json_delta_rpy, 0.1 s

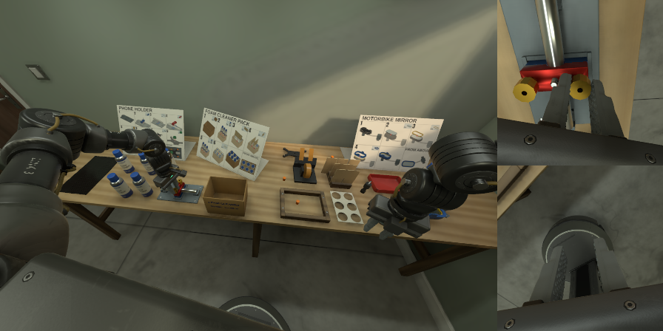R 420 -290 241, 0 0 -100, -34 -94 0, 31. L 511 482 70, 0 0 -100, -99 17 0, 21. Base. Camera 129 19 726, 68 17 -71, 24 -97 0

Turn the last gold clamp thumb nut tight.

{"left": {"position": {"x": 0.5, "y": -0.3, "z": 0.0}, "rotation": {"roll": -0.1, "pitch": -0.2, "yaw": -0.1}, "grip": 0.32}}
